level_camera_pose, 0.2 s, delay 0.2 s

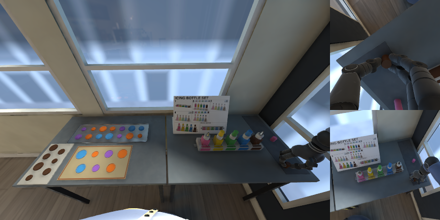R 750 696 284, 0 100 -1, -82 1 58, 16, tips 0 -19 175, 15 19 177, -15 19 177. Base. Camera 1521, 0 66 75, 100 1 0
R687674321500600499418501558016t500500500i500500500m500500500 B500500500

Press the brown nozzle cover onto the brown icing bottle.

R686671322500600499418501558000t500532483i500473488m500474488
